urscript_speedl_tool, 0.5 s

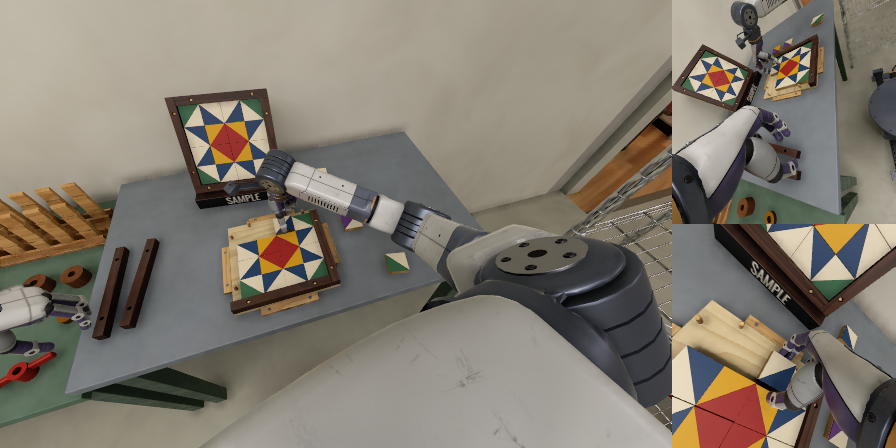R -153 590 464, 8 96 -27, -28 29 92, 62, tips 15 9 124, 24 85 125, 7 85 126, -10 41 64, -22 39 57. L -466 471 126, 0 100 0, -65 -1 -76, 38, tips 15 -20 125, 24 -74 125, 6 -73 125, -10 -40 66, -21 -39 59. Base. Head -35 52. Camera 1432, 0 79 61, 100 0 0

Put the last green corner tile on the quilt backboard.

speedl(in_tool([0.000, -0.005, -0.001, 0.00, 0.00, 0.00]), a=5) # right
rq_move(92) # right
set_thumb([0.000, 0.000, 0.000]) # right
set_index([0.000, 0.000, 0.000]) # right
set_middle([0.000, 0.000, 0.000]) # right
set_ring([0.000, -0.002, 0.003]) # right
set_little([0.001, 0.000, 0.004]) # right
speedl(in_tool([0.000, 0.000, 0.000, 0.00, 0.00, 0.00]), a=5) # left
rq_move(154) # left
set_thumb([0.000, 0.000, 0.000]) # left
set_index([0.000, 0.000, 0.000]) # left
set_middle([0.000, 0.000, 0.000]) # left
set_ring([0.000, 0.000, 0.000]) # left
set_little([0.000, 0.000, 0.000]) # left
set_base([0.000, 0.000, 0.000])
set_head([0.00, 0.00])
